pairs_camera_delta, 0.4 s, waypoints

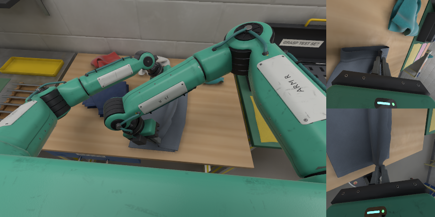R -26 120 575, 49 51 71, 87 -20 -45, 6. L 57 -102 755, 65 46 61, 76 -28 -59, 5. Base. Head 5 57. Camera 1433, 0 -54 -84

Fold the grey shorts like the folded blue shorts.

R: position x=-39 y=+16 z=+30 rotation rx=-0.2 ry=+2.7 rz=-1.6 grip=+1 | L: position x=-18 y=+7 z=+14 rotation rx=-0.7 ry=+4.6 rz=-3.3 grip=-5 | base forward=+0 left=+0 turn_left=+0.0
